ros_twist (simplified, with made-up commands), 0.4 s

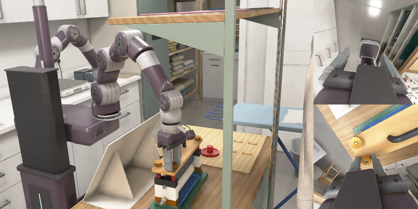R -115 -579 194, 0 0 -100, 97 -23 0, 37. L 443 134 178, 0 0 -100, 0 -100 0, 94. Base. Camera -985 -994 693, 84 45 -28, 46 -89 -5

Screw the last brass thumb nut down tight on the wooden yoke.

right_twist: {linear: {x: 0.001, y: 0.001, z: -0.005}, angular: {x: -0.03, y: 0.00, z: 1.01}}
right_gripper: {position: 0.037}
left_twist: {linear: {x: 0.000, y: 0.000, z: 0.000}, angular: {x: 0.00, y: 0.00, z: 0.00}}
left_gripper: {position: 0.094}
cmd_vel: {linear: {x: 0.000, y: 0.000}, angular: {z: 0.000}}
